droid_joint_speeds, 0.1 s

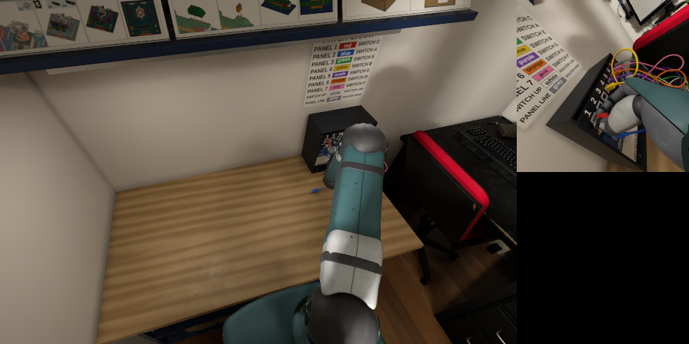R joints 31 66 92 -57 90, 700 -345 1022, 98 11 -14, 10 -99 -12, 1, tips 11 36 124, 16 57 126, 6 45 63. Torso joints 775. Base. Head -15 49. Camera 13 151 1725, 64 -17 -75, -26 -97 0

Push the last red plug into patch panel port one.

[0.00, 0.00, -0.02, 0.02, 0.00, 1.00, 0.000, 0.000, 0.000, 0.000, 0.000, 0.000, 0.000, 0.000, 0.000, 0.000, -0.001, 0.000, -0.01, 0.00, 0.00]
